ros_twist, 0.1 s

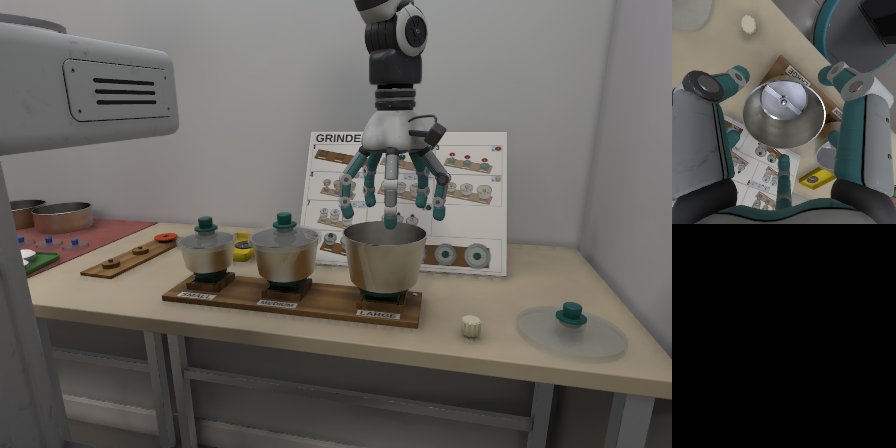R 426 -299 184, 0 -1 -100, 26 97 -1, 126, tips 0 -71 147, 67 -22 147, 42 58 147, -41 57 147, -68 -22 147. Base. Camera -237 -368 346, 93 23 -27, 24 -97 -1

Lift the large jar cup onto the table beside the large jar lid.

twist: {linear: {x: 0.060, y: 0.043, z: 0.013}, angular: {x: 0.00, y: 0.00, z: 0.00}}
gripper: {position: 0.146}
thumb: {thumb_x: 0.000, thumb_y: -0.033, thumb_z: 0.000}
index: {index_x: 0.028, index_y: -0.013, index_z: 0.001}
middle: {middle_x: 0.021, middle_y: 0.028, middle_z: 0.001}
ring: {ring_x: -0.020, ring_y: 0.035, ring_z: 0.001}
little: {little_x: -0.038, little_y: -0.011, little_z: 0.001}
cmd_vel: {linear: {x: 0.000, y: 0.000}, angular: {z: 0.00}}
